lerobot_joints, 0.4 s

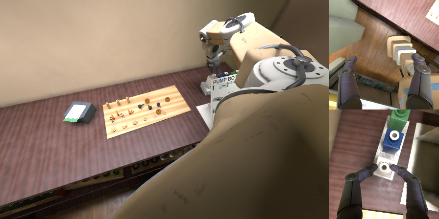R joints 84 63 -120 38 -64 -2 -89, 276 -780 950, -15 -44 -88, -94 34 -1, 30, tips 0 -24 146, 0 22 147. L joints 154 29 -133 97 -83 52 -130, 355 311 1280, 0 0 -100, 0 -100 0, 126, tips 0 75 146, 0 -74 147. Torso joints 609. Base. Head -48 53. Camera 65 -57 1470, 40 -44 -80, -74 -67 0
{"right_j1.pos": 83.6, "right_j2.pos": 63.3, "right_j3.pos": -119.9, "right_j4.pos": 37.9, "right_j5.pos": -63.8, "right_j6.pos": -2.4, "right_j7.pos": -88.5, "right_grip.pos": 23, "right_thumb_x.pos": 0.0, "right_thumb_y.pos": -23.7, "right_thumb_z.pos": 146.2, "right_index_x.pos": 0.0, "right_index_y.pos": 22.4, "right_index_z.pos": 146.5, "left_j1.pos": 154.4, "left_j2.pos": 29.0, "left_j3.pos": -132.9, "left_j4.pos": 97.1, "left_j5.pos": -83.0, "left_j6.pos": 51.6, "left_j7.pos": -130.3, "left_grip.pos": 100, "left_thumb_x.pos": 0.0, "left_thumb_y.pos": 74.5, "left_thumb_z.pos": 146.0, "left_index_x.pos": 0.0, "left_index_y.pos": -74.0, "left_index_z.pos": 146.6, "t1.pos": 609.1, "forward.pos": 0.0, "left.pos": 0.0, "turn_left.pos": 0.0, "pan.pos": -48.1, "tilt.pos": 53.3}

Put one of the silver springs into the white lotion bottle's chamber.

{"right_j1.pos": 91.6, "right_j2.pos": 66.8, "right_j3.pos": -118.4, "right_j4.pos": 48.5, "right_j5.pos": -70.9, "right_j6.pos": -9.7, "right_j7.pos": -85.7, "right_grip.pos": 30, "right_thumb_x.pos": 0.0, "right_thumb_y.pos": -27.8, "right_thumb_z.pos": 146.2, "right_index_x.pos": 0.0, "right_index_y.pos": 27.4, "right_index_z.pos": 146.5, "left_j1.pos": 154.4, "left_j2.pos": 29.1, "left_j3.pos": -133.0, "left_j4.pos": 97.1, "left_j5.pos": -83.0, "left_j6.pos": 51.6, "left_j7.pos": -130.3, "left_grip.pos": 100, "left_thumb_x.pos": 0.0, "left_thumb_y.pos": 74.5, "left_thumb_z.pos": 146.0, "left_index_x.pos": 0.0, "left_index_y.pos": -74.0, "left_index_z.pos": 146.6, "t1.pos": 609.1, "forward.pos": 0.0, "left.pos": 0.0, "turn_left.pos": 0.0, "pan.pos": -48.1, "tilt.pos": 53.3}
